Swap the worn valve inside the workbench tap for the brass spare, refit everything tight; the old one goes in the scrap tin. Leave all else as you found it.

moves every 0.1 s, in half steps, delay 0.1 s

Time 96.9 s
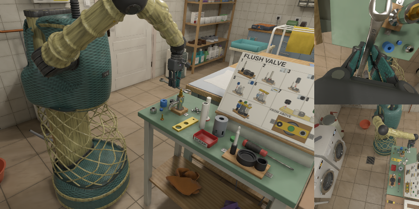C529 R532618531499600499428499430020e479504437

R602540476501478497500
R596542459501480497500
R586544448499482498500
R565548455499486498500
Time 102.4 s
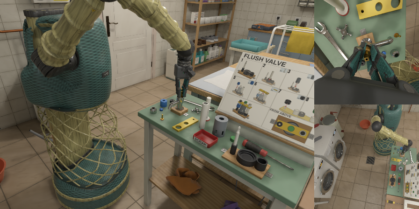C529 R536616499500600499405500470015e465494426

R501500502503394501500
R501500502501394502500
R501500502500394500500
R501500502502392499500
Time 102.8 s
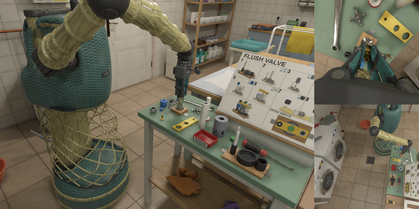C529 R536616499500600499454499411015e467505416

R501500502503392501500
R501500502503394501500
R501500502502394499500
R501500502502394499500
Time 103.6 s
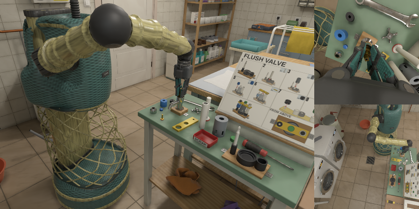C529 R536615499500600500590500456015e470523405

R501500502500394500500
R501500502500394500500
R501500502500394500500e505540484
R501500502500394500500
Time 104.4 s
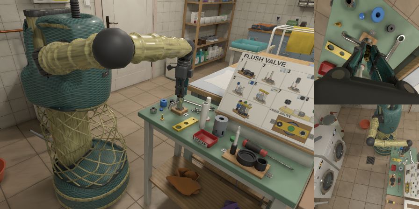C529 R536615499500600500542500591015e472537399

R501500502500394500500
R501500502500394500500e504534491
R501500502500394500500
R501500502501402502500
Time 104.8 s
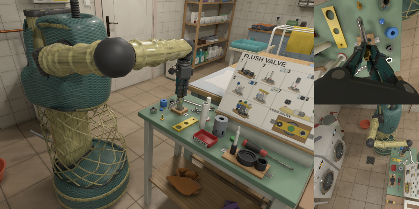C529 R536615499500600500465500594015e472543398

R501500502501438502500
hold
R501500502502496499500
hold
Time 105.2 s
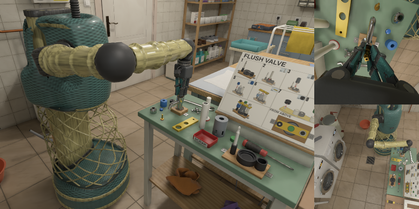C529 R536615499500600500433500575015e473546397

hold
R501500502500500500515
hold
hold
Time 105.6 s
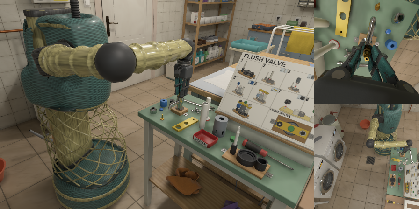C529 R536615499500600500433500574029e473546397

hold
R500500500500504500500
R500500500500520500500
R500500500500542500500
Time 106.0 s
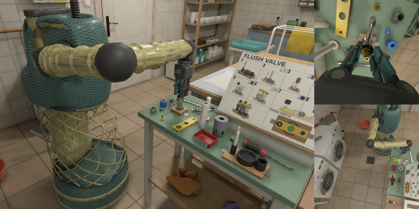C529 R536615499500600500435500576030e473546397

R500498500500570500500
R500498500500590500500
R500500500500600500500e495478503
R498500501500602500500
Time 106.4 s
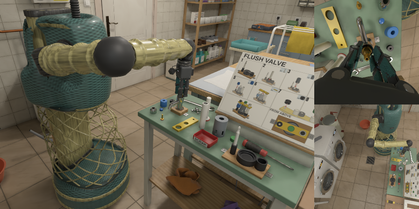C529 R536615499500600500485500599030e472542398

R500500500500604500500
R501498502500604500500e497476506
R499498503500604500500
R500500500500602500500
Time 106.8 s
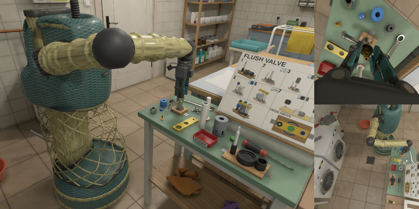C529 R536615499500600500559500581030e471537399

R500498500500602500500
R500500500500602500500e498478510
R501498502500602500500
R500500500500604500500
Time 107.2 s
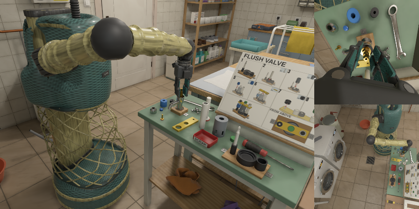C529 R536615499500600500599500517030e471531401

R500498500500604500500
R498498501500602500500
R500498500500604500500
R500500500500606500500
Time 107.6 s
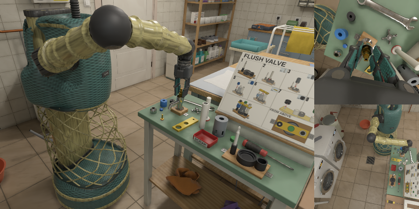C529 R536615499500600500582500443030e470524404

R498500501500608500500
R498500501500606500500
R501498502500608500500e494462523
R501498502500608500500
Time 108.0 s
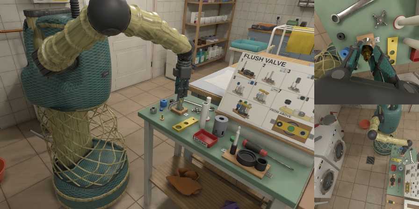C529 R536615499500600500515500401030e468515409

R500500500500608500500
R500498500500608500500
R500498500500608500500
R500500500500608500500
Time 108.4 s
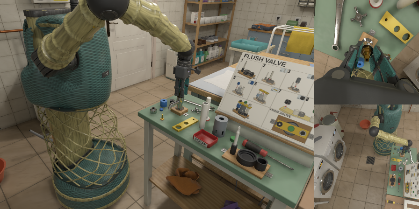C529 R536615499500600500439500421030e467506415

R498500501500608500500
R498498501498608501500
R500498500498608501500
R501500502500608500500
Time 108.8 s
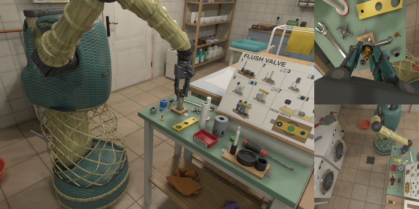C529 R536615499500600500400500491030e465495426

R500500500500600500500
R500498500500580500500
R500498500500564500500
R498500501500558500500e489450587
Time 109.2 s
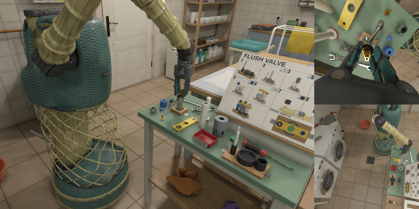C529 R536615499500600500417500555030e463485438

R500500500500542500500e486446600
R501496502497520499500
R500498500500504500500
hold
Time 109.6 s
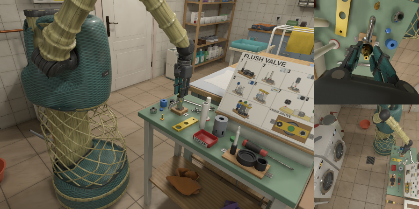C529 R536615499500600500434500575030e460476454

R500502500500498500470
hold
hold
hold
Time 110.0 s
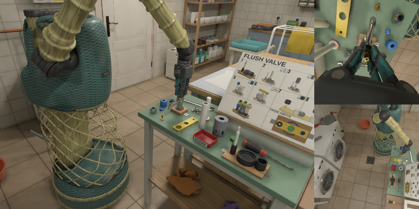C529 R536616499500600500433500574016e460476453

hold
hold
R501500502500482500500
R500500500500458500500
R500500500500428500500
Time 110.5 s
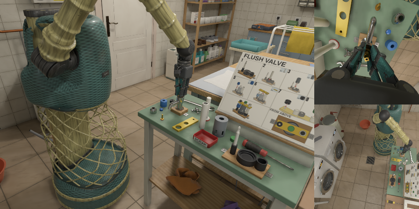C529 R536616499500600500429500571015e461477452

R500500500502404499500
R500500500503392501500
R500500500501390502500
R500500500502392499500
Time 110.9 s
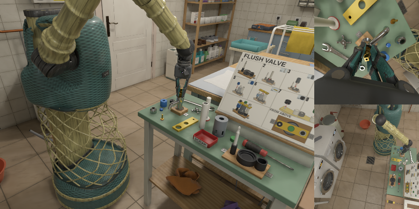C529 R536615499500600499401500513015e463485438

R500500500503392501500
R500500500501392502500
R500500500502392499500
R500500500502392499500
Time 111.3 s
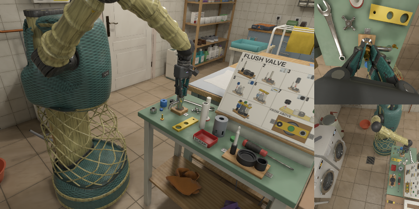C529 R536615499500600500417500445015e465496424

R500500500501392502500
R500500500501392502500
R500500500500392500500
R500500500502392499500
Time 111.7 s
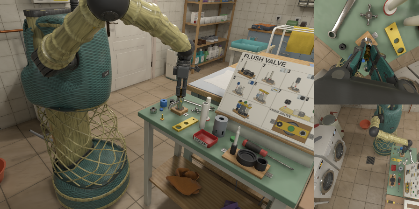C529 R536615499500600500493500400015e467508414

R500500500501392502500
R500500500500392500500
R500500500500392500500
R500500500501394502500
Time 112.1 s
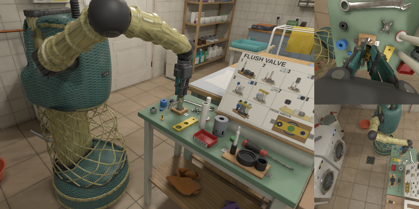C529 R536615499500600500567500426015e468517408

R500500500501396502500
R500500500500396500500
R500500500500396500500
R500500500501398502500
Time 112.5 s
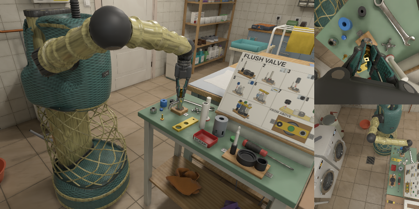C529 R536615499500600500599500486015e470525404

R500500500501398502500
R500500500500396500500
R500500500500396500500
R500500500500398500500
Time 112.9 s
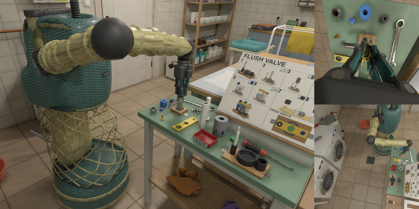C529 R536615499500600500574500567015e471532401

R500500500500398500500
R500500500500396500500e503532489
R500500500500396500500
R500500500500398500500
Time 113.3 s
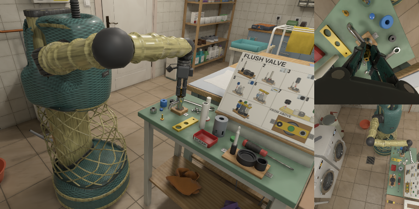C529 R536615499500600500506500600015e471538399

R500500500500398500500
R500500500500412500500
R500500500500452500500
hold
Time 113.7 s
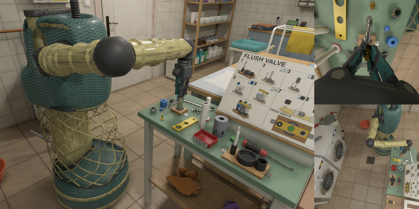C529 R536615499500600500438500578015e472543398

hold
R500500500500500500515
hold
hold
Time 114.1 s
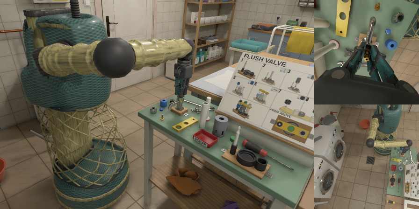C529 R536615499500600500433500574015e472543398

hold
R500500500500502500500
R500500500500516500500
R500500500500536500500e500498500
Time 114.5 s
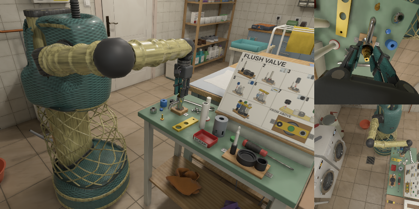C529 R536615498500600500433500575030e472543398

R501498502500562500500
R501500502500588500500
R499498503500600500500
R498498501500602500500
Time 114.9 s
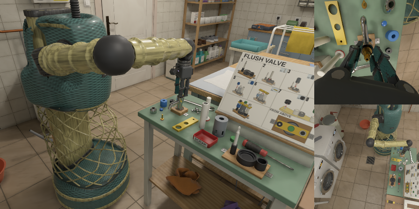C529 R536615499500600500472500596030e472541398

R500498500500602500500e496478505
R500500500500602500500
R500500500500604500500
R501498502500604500500
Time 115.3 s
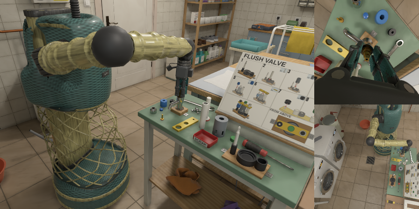C529 R536615498500600500547500588030e471535400

R500500500500602500500
R500500500500602500500
R500500500500602500500
R500498500500604500500e495472512
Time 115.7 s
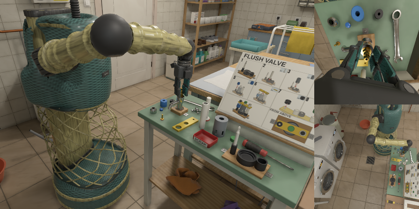C529 R536615499500600500595500530030e470528402

R498498501500604500500
R500500500500606500500
R501498502500606500500
R501498502500608500500
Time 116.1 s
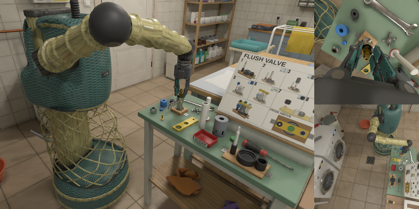C529 R536615498500600500589500453030e469521406

R500498500500608500500
R498500501500608500500
R498500501500608500500
R500498500500608500500
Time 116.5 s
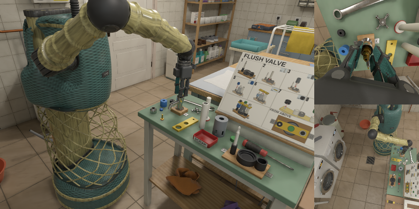C529 R536615499500600500527500404030e468512411

R500498500500608500500
R500500500500608500500
R501500502498608501500
R499498503498608501500
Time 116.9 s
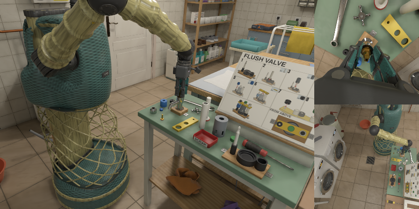C529 R536615499500600501448501414030e466501419

R500498500500608500500
R500498500500608500500
R500500500500608500500
R501500502498606501500
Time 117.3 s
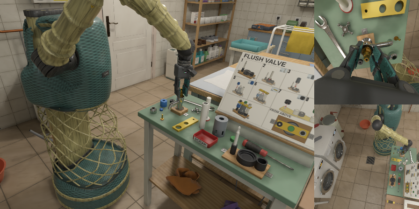C529 R536615499500600501402500479030e464490430

R498498501498606501500
R498498501499608498500
R500498500499594498500e488456581
R500498500500554500500
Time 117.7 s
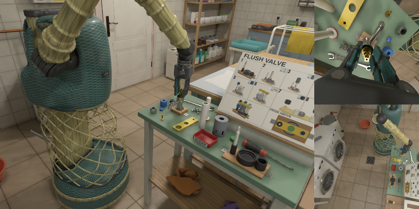C529 R536615499500600500417500556030e461480446

hold
R501500497500502500500
hold
hold
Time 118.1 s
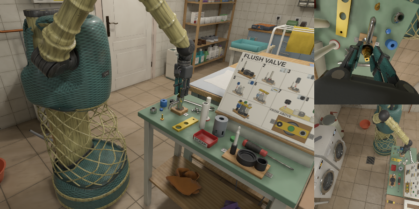C529 R536615498500600500433500575030e460476452

hold
R500502500500498500470
hold
R499500503500500500500
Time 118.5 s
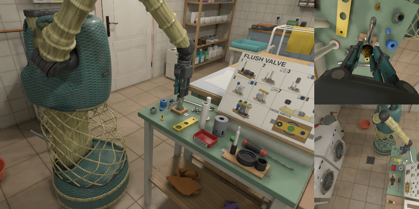C529 R536615499500600500433500574024e460476452

R502498499
hold
hold
R500500500500480500500
R501500502500458500500
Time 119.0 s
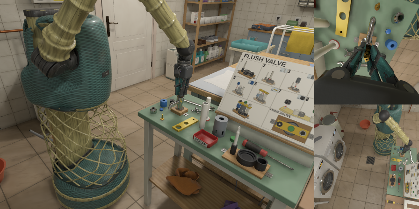C529 R536615499500600500433500574015e460477452

R501500502500428500500
R500500500500404500500
R500500500500394500500
R500500500503392501500
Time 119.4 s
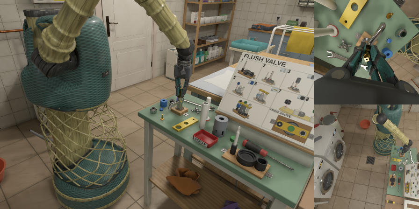C529 R536615499500600499409500542015e462482442

R501500502503390501500
R501500502501392502500
R501500502500392500500
R500498500502392499500
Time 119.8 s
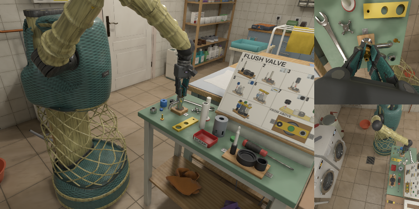C529 R536615499500600499411500454015e465494427

R500498500503392501500
R500498500501392502500
R501498502500392500500
R501498502502392499500
